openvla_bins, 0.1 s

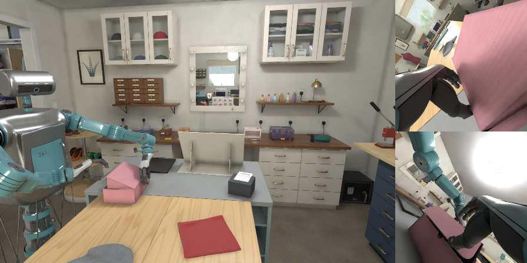R -491 208 1145, 64 46 62, 46 -87 17, 56, tips 15 11 124, 21 82 125, 4 82 125. L -277 261 1217, 14 97 20, 5 -21 98, 61, tips 15 -9 124, 21 -86 125, 4 -84 125. Base. Camera 585, -1 -97 -22

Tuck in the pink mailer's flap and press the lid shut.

129 131 127 129 125 125 149 128 128 128 128 128 128 128 128 128 128 128 128 128 128 128 161 128 128 128 128 129 128 128 128 128 128 128 128
